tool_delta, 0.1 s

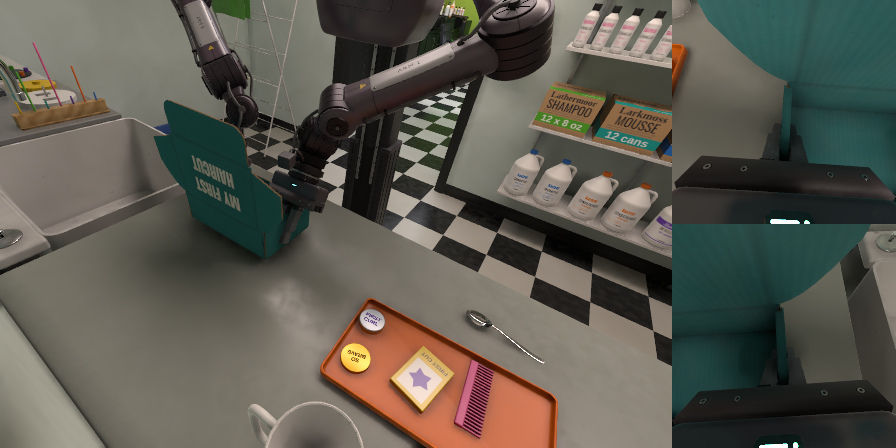R -250 428 601, -32 82 -47, -85 -3 53, 9. L -73 426 488, -30 82 -49, -84 2 54, 9. Base. Camera 475, 6 62 78, 100 -9 0

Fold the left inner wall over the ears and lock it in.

R500500500498500499497 L500500502503500501498 B500500500
